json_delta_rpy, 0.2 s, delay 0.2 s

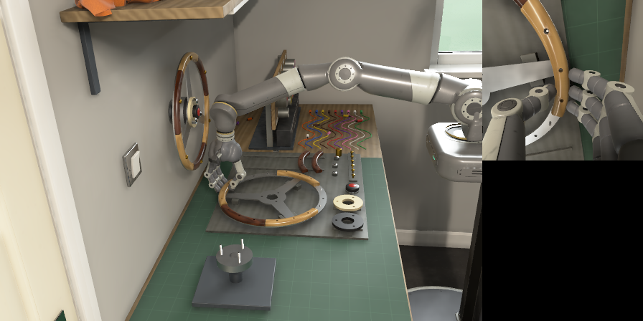R 835 25 52, 6 -1 -100, 97 -23 6, 18, tips 0 -22 175, 30 17 178, 0 20 178, -30 18 178. Base. Camera 473 1546 879, 18 -89 -43, -98 -17 -6

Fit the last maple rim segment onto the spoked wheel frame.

{"arm": {"position": {"x": 0.1, "y": 0.1, "z": 0.9}, "grip": 0.02, "thumb": {"thumb_x": 0.0, "thumb_y": -4.4, "thumb_z": 1.8}, "middle": {"middle_x": 0.0, "middle_y": 1.8, "middle_z": 0.8}, "ring": {"ring_x": 0.0, "ring_y": 1.7, "ring_z": 0.7}}}
